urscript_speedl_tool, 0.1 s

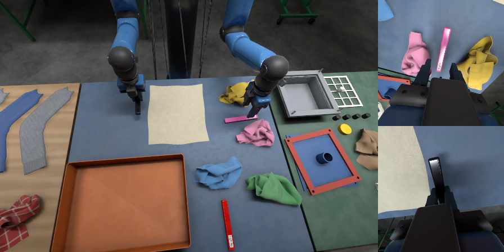R -187 642 398, 0 100 0, -99 0 -12, 21. L 283 610 337, 2 100 -8, -17 8 98, 49. Base. Camera 704, 5 92 39, 100 -6 0

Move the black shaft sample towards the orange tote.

speedl(in_tool([-0.013, 0.001, -0.003, 0.00, 0.00, 0.00]), a=5) # right
rq_move(254) # right
speedl(in_tool([0.000, 0.000, 0.000, 0.00, 0.00, 0.00]), a=5) # left
rq_move(122) # left
set_base([0.021, 0.000, 0.00])
